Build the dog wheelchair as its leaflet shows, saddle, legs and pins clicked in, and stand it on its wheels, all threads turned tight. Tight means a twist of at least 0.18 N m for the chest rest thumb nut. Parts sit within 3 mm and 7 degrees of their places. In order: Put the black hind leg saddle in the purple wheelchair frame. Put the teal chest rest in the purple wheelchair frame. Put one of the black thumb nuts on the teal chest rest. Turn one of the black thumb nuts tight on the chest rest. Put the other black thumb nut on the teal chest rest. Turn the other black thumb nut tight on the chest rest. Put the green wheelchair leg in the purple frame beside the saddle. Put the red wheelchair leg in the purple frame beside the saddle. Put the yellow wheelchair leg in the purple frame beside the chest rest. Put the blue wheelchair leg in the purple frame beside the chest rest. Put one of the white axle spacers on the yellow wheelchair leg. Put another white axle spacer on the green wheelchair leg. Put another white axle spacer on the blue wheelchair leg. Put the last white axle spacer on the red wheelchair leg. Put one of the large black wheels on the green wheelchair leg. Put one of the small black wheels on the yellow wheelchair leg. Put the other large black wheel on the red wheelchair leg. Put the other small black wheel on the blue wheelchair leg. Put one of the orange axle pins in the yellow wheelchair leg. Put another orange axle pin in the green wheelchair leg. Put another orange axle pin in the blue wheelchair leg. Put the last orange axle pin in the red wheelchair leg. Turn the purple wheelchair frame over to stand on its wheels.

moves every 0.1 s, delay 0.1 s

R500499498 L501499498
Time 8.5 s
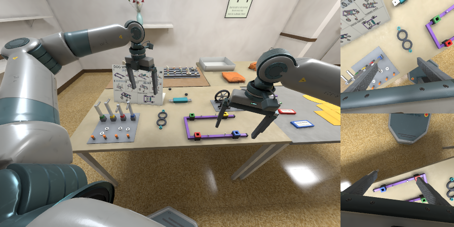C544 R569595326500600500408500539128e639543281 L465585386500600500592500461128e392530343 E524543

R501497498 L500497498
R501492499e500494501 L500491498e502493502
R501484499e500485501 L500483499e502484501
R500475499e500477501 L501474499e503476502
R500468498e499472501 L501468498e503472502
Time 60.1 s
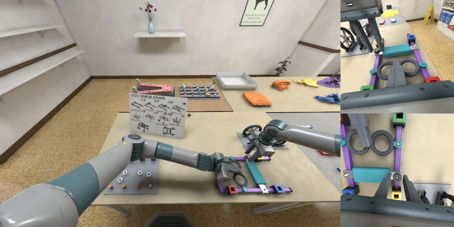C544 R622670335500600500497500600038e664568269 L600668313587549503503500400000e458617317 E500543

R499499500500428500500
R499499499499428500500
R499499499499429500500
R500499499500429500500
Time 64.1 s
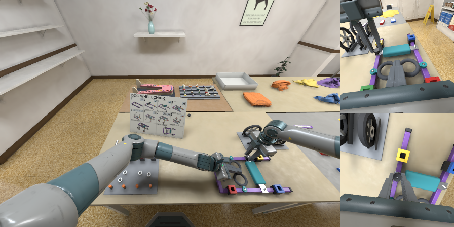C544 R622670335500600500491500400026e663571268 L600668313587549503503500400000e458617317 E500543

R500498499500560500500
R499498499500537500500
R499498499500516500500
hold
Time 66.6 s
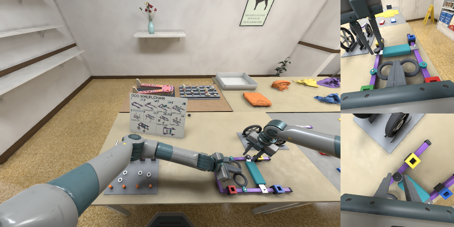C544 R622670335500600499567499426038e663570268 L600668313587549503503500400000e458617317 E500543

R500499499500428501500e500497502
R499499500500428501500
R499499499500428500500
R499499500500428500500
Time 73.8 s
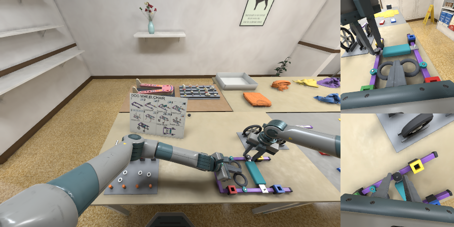C544 R622670335500600500592500461038e664570268 L600668313587549503503500400000e458617317 E500543

R500499500500428500500
R500499499500428500500e499497504
R499499499500428500500
R499499500500428500500
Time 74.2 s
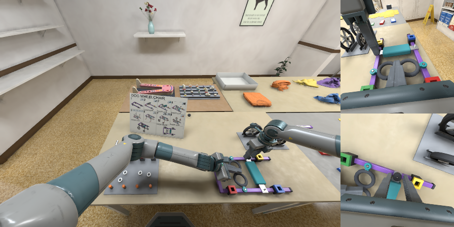C544 R623670335500600500594500533038e664569268 L600668313587549503503500400000e458617317 E500543

R499499499500428501500
R499499499500428500500
R500499499500428500500
R499499499500428500500e499497504
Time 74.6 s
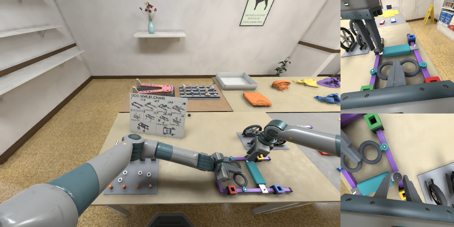C544 R622670335500600500538500592038e664569269 L600668313587549503503500400000e458617317 E500543

R500499499499428500500
R499499500500428500500
R500499500500428500500
R499500499500428501500
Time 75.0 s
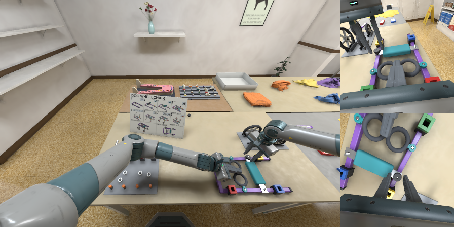C544 R622670335500600500456500590038e664568269 L600668313587549503503500400000e458617317 E500543

R500499499499428500500
R499499499500428500500e499497504
R499499500500428500500
R499499499500428500500
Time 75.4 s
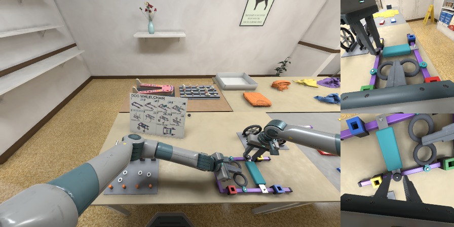C544 R622670335500600500401500516038e664567270 L600668313587549503503500400000e458617317 E500543

R500499499500432500500
R500499499500452500500
R500499500500474500462
hold
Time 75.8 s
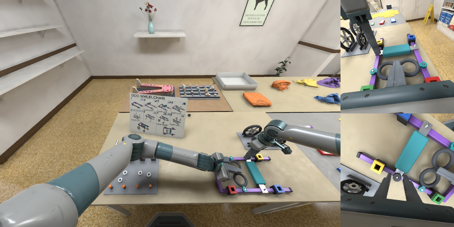C544 R623670335500600500409500458038e664567270 L600668313587549503503500400000e458617317 E500543

hold
hold
R499499499500504500500
R499499499500524500500
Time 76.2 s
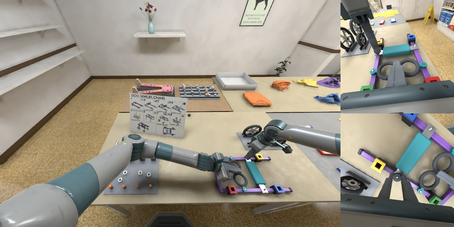C544 R623670335500600499411500454027e663567270 L600668313587549503503500400000e458617317 E500543

R499499499500546500500
R499499499500563500500e499499503
R499499499500570499500
R499499500500572499500
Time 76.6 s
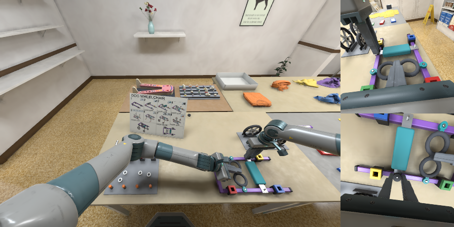C544 R622670335500600499400500504027e663567269 L600668313587549503503500400000e458617317 E500543

R499499500500572499500
R499499499500572499500
R500499499500572499500
R500499499500572499500
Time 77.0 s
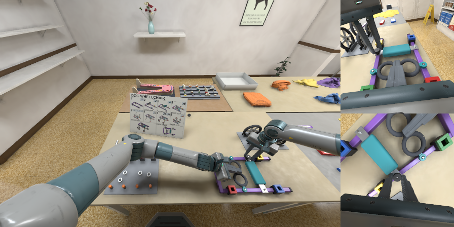C544 R622670335500600500437500578027e663567269 L599668313587549503503500400000e458617317 E500543

R500499499500572500500
R500499499500572500500
R500499499500572500500e499501502
R500499499500572500500
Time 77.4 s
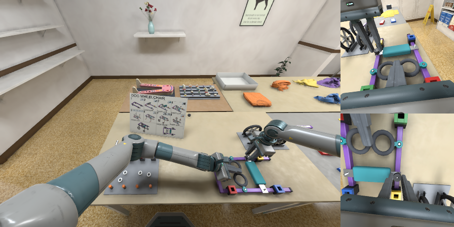C544 R622670335500600500516500599027e664568269 L600668313587549503503500400000e458617317 E500543

R500499499500573499500
R499499499500573499500
R499499499500573500500
R499499499500574500500e500501500
